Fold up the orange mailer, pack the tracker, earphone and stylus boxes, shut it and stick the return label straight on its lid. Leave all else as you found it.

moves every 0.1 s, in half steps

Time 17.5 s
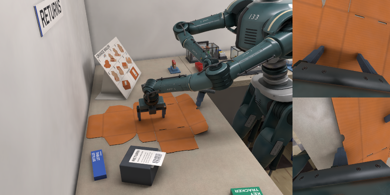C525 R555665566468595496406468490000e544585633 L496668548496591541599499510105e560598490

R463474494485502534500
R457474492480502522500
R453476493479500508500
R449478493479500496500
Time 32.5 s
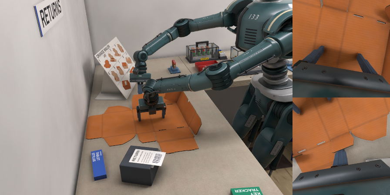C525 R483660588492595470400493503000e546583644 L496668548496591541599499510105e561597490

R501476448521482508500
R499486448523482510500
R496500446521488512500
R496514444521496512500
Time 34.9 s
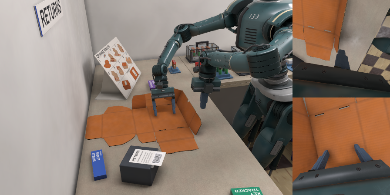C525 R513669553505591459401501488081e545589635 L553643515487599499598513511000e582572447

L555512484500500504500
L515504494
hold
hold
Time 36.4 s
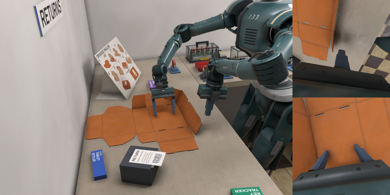C525 R513669553506591459401501488081e545589635 L554652512480598497597520511000e586578444

L454600483498500522500e499546508
L450564481497500514500
L446524482
L446504484
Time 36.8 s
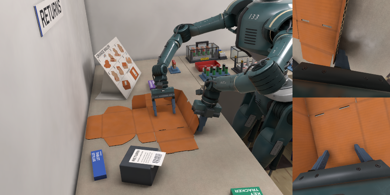C525 R513669553506591459401501488081e545589635 L544666509470595496595531511000e585584446

L449502489
L446502500
L445502510502500496500
L446502522503500486500
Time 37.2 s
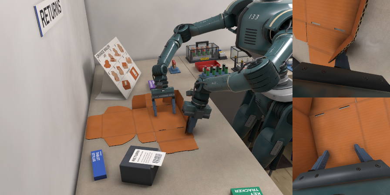C525 R513669553506591459401501488081e545589635 L534666509471596497595529511000e581583449

L449502533503500476500
L458502545503500470500
L469502547505500469500
L484502540505500471500
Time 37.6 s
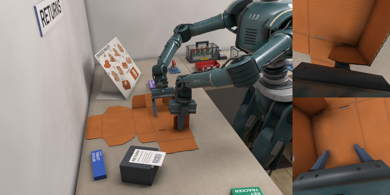C525 R513669553506591459401501488081e545589635 L525666517491600499599509512000e570583460

L493502531503500476500e472500539
L497502526502500480500
L497502526502500480500
L506504534504500477500
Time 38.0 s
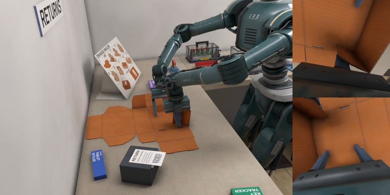C525 R513669553506591459401501488081e545589635 L525666524508600501599492512000e565584469

L514504541504500477500
L524504542502500480500
L530502537502500484500
L520502520501500490500
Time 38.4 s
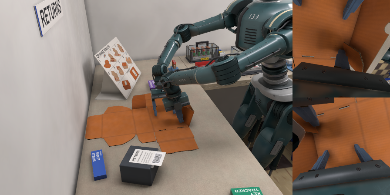C525 R513669553506591459401501488081e545589635 L530666532522597503597478511000e562587475

L504498504500500498500
L478472480499500510500
L458442462498500522500
L458418466497500526500e510442461
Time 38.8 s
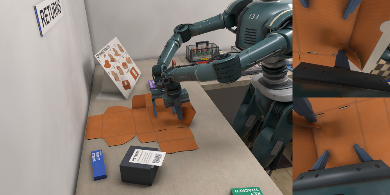C525 R513669553506591459401501488081e545589635 L527659529515599502598485511000e563583471

L466412479497500524500e509440469
L457424470498500518500e509450475
L442448448499500512500
L431478433499498506500
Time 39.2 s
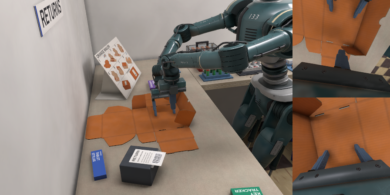C525 R513669553506591459401501488081e545589635 L519643522501600500599499511000e565573465

L428498423498494504500
L429514421499490506500
L431518419499486508500
L433524418497484510500
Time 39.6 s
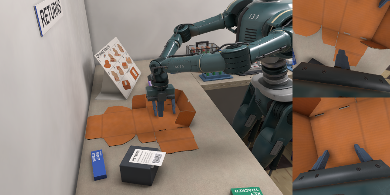C525 R513669553506591459401501488081e545589635 L504644506496600499598504518000e567574464

L438534422497482510500
L452558441497486508500e497524510
L468574463499492506500e492530517
L482554484
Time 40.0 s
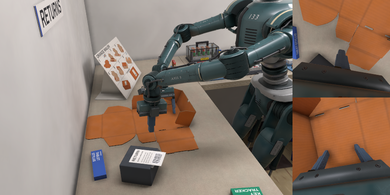C525 R513669553506591459401501488081e545589635 L494654493490600498596510528000e566579466

L493522495
hold
hold
hold
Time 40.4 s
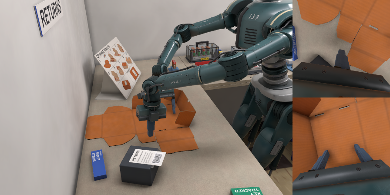C525 R513669553506591459401501488081e545589635 L494657493490599497595511528000e566581467

hold
hold
hold
L498506500
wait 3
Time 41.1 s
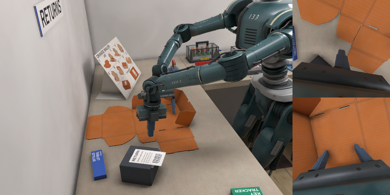C525 R513669553506591459401501488081e545589635 L494657493490599497595511528000e566581466

L502542504500498500500
L505578506
L505580506
L498550502
